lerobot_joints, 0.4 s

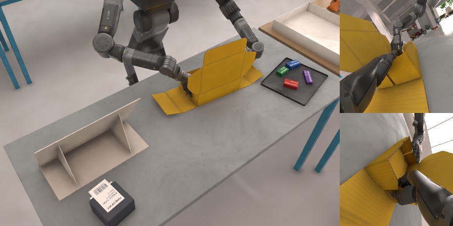R joints 41 40 -62 89 74 -44 -65, 487 -124 33, 40 1 -92, 0 100 1, 0, tips 16 40 123, 22 52 125, 2 49 125, -12 49 121, -27 47 108. L joints 32 26 -37 54 119 -69 -96, 469 118 15, 0 -60 -80, -19 79 -59, 28, tips 55 -104 75, 26 -140 101, 4 -153 102, -18 -145 97, -39 -123 85. Torso joints 393. Base. Camera 1361 -866 1117, -56 39 -73, 56 83 1
{"right_j1.pos": 41.4, "right_j2.pos": 39.5, "right_j3.pos": -61.5, "right_j4.pos": 89.1, "right_j5.pos": 74.3, "right_j6.pos": -44.0, "right_j7.pos": -65.0, "right_grip.pos": 0, "right_thumb_x.pos": 15.9, "right_thumb_y.pos": 39.7, "right_thumb_z.pos": 123.1, "right_index_x.pos": 21.6, "right_index_y.pos": 52.1, "right_index_z.pos": 125.3, "right_middle_x.pos": 2.4, "right_middle_y.pos": 49.5, "right_middle_z.pos": 125.1, "right_ring_x.pos": -12.4, "right_ring_y.pos": 48.7, "right_ring_z.pos": 120.9, "right_little_x.pos": -27.3, "right_little_y.pos": 47.3, "right_little_z.pos": 108.4, "left_j1.pos": 32.3, "left_j2.pos": 26.5, "left_j3.pos": -37.3, "left_j4.pos": 53.6, "left_j5.pos": 118.9, "left_j6.pos": -69.5, "left_j7.pos": -95.5, "left_grip.pos": 29, "left_thumb_x.pos": 54.6, "left_thumb_y.pos": -104.2, "left_thumb_z.pos": 74.6, "left_index_x.pos": 26.4, "left_index_y.pos": -140.5, "left_index_z.pos": 100.7, "left_middle_x.pos": 4.5, "left_middle_y.pos": -153.5, "left_middle_z.pos": 101.9, "left_ring_x.pos": -17.6, "left_ring_y.pos": -145.0, "left_ring_z.pos": 97.2, "left_little_x.pos": -39.5, "left_little_y.pos": -123.3, "left_little_z.pos": 85.0, "t1.pos": 393.4, "forward.pos": 0.0, "left.pos": 0.0, "turn_left.pos": 0.0}

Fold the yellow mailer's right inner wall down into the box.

{"right_j1.pos": 41.6, "right_j2.pos": 39.1, "right_j3.pos": -61.7, "right_j4.pos": 88.1, "right_j5.pos": 75.3, "right_j6.pos": -44.9, "right_j7.pos": -65.4, "right_grip.pos": 1, "right_thumb_x.pos": 16.0, "right_thumb_y.pos": 36.9, "right_thumb_z.pos": 123.1, "right_index_x.pos": 21.2, "right_index_y.pos": 55.0, "right_index_z.pos": 125.2, "right_middle_x.pos": 4.8, "right_middle_y.pos": 52.5, "right_middle_z.pos": 124.8, "right_ring_x.pos": -12.5, "right_ring_y.pos": 51.5, "right_ring_z.pos": 121.0, "right_little_x.pos": -27.2, "right_little_y.pos": 49.9, "right_little_z.pos": 108.4, "left_j1.pos": 32.0, "left_j2.pos": 25.9, "left_j3.pos": -37.5, "left_j4.pos": 51.9, "left_j5.pos": 118.8, "left_j6.pos": -69.8, "left_j7.pos": -96.3, "left_grip.pos": 32, "left_thumb_x.pos": 59.1, "left_thumb_y.pos": -101.3, "left_thumb_z.pos": 76.5, "left_index_x.pos": 26.6, "left_index_y.pos": -143.1, "left_index_z.pos": 97.2, "left_middle_x.pos": 4.4, "left_middle_y.pos": -153.4, "left_middle_z.pos": 101.4, "left_ring_x.pos": -17.3, "left_ring_y.pos": -144.3, "left_ring_z.pos": 97.7, "left_little_x.pos": -42.7, "left_little_y.pos": -123.7, "left_little_z.pos": 82.6, "t1.pos": 393.0, "forward.pos": 0.0, "left.pos": -0.2, "turn_left.pos": 0.0}
